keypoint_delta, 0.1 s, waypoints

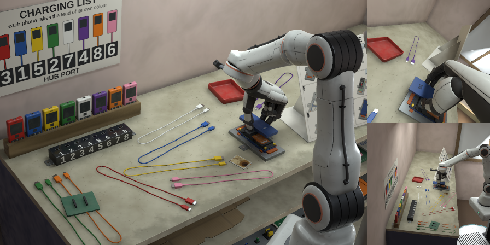R 327 1090 1611, 1 100 1, 79 -2 61, 45, tips 20 36 176, 34 102 178, 10 103 178, -14 61 79, -31 59 72. Camera 1139, 5 57 82, 100 -8 0

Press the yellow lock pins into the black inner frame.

R479495505513501510490501492t505539487i498481495m498480493r500499500l500500500
